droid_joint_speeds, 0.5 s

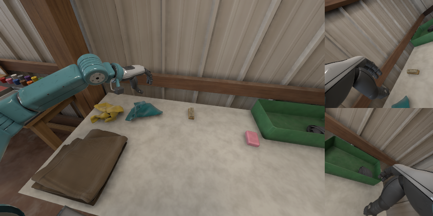R joints 66 46 4 50 29 -79 -12, 576 -638 251, 4 -1 -100, 94 -35 4, 86, tips 15 -4 124, 21 97 125, 4 98 125. L joints 62 62 -47 114 56 -49 27, 570 242 282, 38 -17 -91, -83 37 -42, 41, tips 15 -19 125, 21 -74 125, 4 -74 125. Torso joints 317. Base. Head 18 42. Camera 144 26 580, 71 23 -67, 31 -95 0

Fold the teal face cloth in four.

[-0.17, 0.00, 0.09, 0.24, 0.08, -0.10, 0.06, 0.34, 0.001, 0.026, 0.000, 0.000, -0.025, 0.000, 0.000, -0.024, 0.000, -0.02, 0.00, -0.01, -0.02, -0.03, -0.02, 0.02, 0.55, 0.000, 0.002, 0.000, 0.000, -0.004, 0.000, 0.000, -0.004, 0.000, 0.000, 0.000, 0.000, 0.000, 0.00, 0.00]
